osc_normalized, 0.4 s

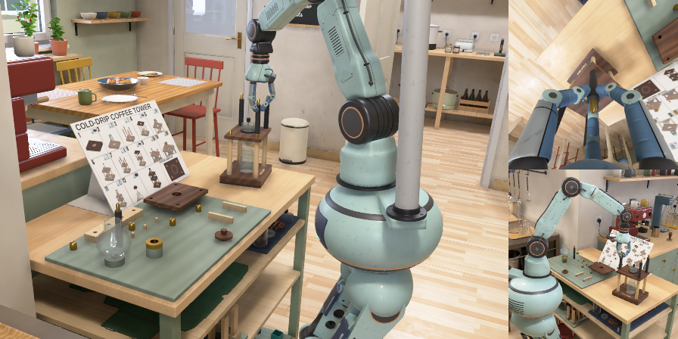R 278 -407 283, -1 0 -100, 100 -3 -1, 11, tips 0 -13 145, 11 7 146, -13 7 146. Base. Camera 262 1290 657, 1 -94 -33, -100 -3 4

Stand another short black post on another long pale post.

[-0.010, 0.003, -0.084, 0.000, 0.000, 0.000, 0.72, 0.000, 0.000, 0.000, 0.000, 0.006, 0.000, 0.007, 0.001, -0.010, 0.000, 0.000, 0.000]
